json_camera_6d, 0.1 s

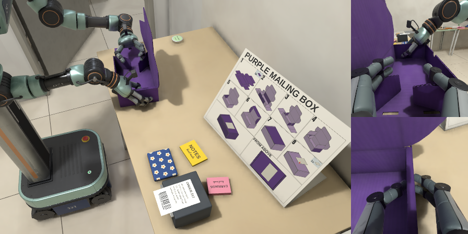R -115 -79 1115, 70 34 63, 21 74 -64, 7, tips 0 -10 144, 12 14 149, -12 15 145. L -188 -250 1193, 22 80 -55, -97 23 -5, 60, tips 0 37 145, 12 -39 146, -12 -42 147. Base. Camera 1623, -1 -65 -76
{"right": {"position": [-0.115, -0.079, 1.115], "rotation": [0.679, -0.582, -0.448, 0.215, 0.741, -0.637], "gripper": 0.007, "thumb": [0.000, -0.010, 0.144], "index": [0.012, 0.014, 0.149], "middle": [-0.012, 0.015, 0.145]}, "left": {"position": [-0.188, -0.250, 1.193], "rotation": [-0.087, -0.547, -0.832, -0.972, 0.230, -0.050], "gripper": 0.060, "thumb": [0.000, 0.037, 0.145], "index": [0.012, -0.039, 0.146], "middle": [-0.012, -0.042, 0.147]}, "base": [0.000, 0.000, 0.000]}

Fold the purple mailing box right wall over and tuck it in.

{"right": {"position": [-0.113, -0.078, 1.116], "rotation": [0.647, -0.589, -0.485, 0.215, 0.751, -0.624], "gripper": 0.012, "thumb": [0.000, -0.013, 0.143], "index": [0.012, 0.015, 0.149], "middle": [-0.012, 0.018, 0.144]}, "left": {"position": [-0.192, -0.240, 1.203], "rotation": [-0.082, -0.558, -0.826, -0.973, 0.226, -0.056], "gripper": 0.062, "thumb": [0.000, 0.039, 0.145], "index": [0.012, -0.039, 0.146], "middle": [-0.012, -0.039, 0.147]}, "base": [0.000, 0.000, 0.000]}
